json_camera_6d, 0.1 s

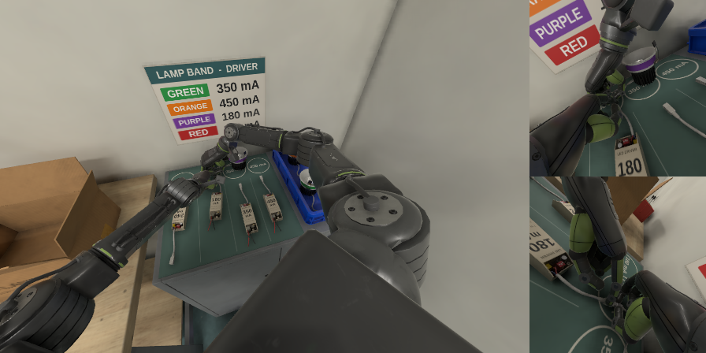R -217 -7 755, -7 64 76, -97 13 -20, 0, tips 14 35 106, 19 54 109, 6 45 63, -10 43 56, -22 42 51. L -197 51 694, 19 50 85, 26 81 -53, 0, tips 33 -78 95, 28 -109 121, 5 -40 64, -10 -38 59, -22 -37 54. Base. Head -47 47. Camera 1446, 0 -68 -73
{"right": {"position": [-0.217, -0.007, 0.755], "rotation": [0.233, 0.755, -0.613, -0.970, 0.134, -0.204], "gripper": 0.000, "thumb": [0.014, 0.035, 0.106], "index": [0.019, 0.054, 0.109], "middle": [0.006, 0.045, 0.063], "ring": [-0.010, 0.043, 0.056], "little": [-0.022, 0.042, 0.051]}, "left": {"position": [-0.197, 0.051, 0.694], "rotation": [0.946, -0.323, -0.024, 0.261, 0.805, -0.533], "gripper": 0.000, "thumb": [0.033, -0.078, 0.095], "index": [0.028, -0.109, 0.121], "middle": [0.005, -0.040, 0.064], "ring": [-0.010, -0.038, 0.059], "little": [-0.022, -0.037, 0.054]}, "base": [0.000, 0.000, 0.000], "head": [-0.816, 0.817]}

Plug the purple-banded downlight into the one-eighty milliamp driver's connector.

{"right": {"position": [-0.220, -0.012, 0.762], "rotation": [0.230, 0.756, -0.613, -0.970, 0.130, -0.203], "gripper": 0.000, "thumb": [0.019, 0.051, 0.096], "index": [0.023, 0.037, 0.095], "middle": [0.006, 0.044, 0.063], "ring": [-0.011, 0.043, 0.056], "little": [-0.021, 0.041, 0.052]}, "left": {"position": [-0.200, 0.064, 0.702], "rotation": [0.943, -0.332, 0.005, 0.272, 0.766, -0.583], "gripper": 0.000, "thumb": [0.033, -0.078, 0.095], "index": [0.023, -0.101, 0.124], "middle": [0.005, -0.040, 0.064], "ring": [-0.010, -0.038, 0.059], "little": [-0.022, -0.037, 0.054]}, "base": [0.000, 0.000, 0.000], "head": [-0.816, 0.816]}
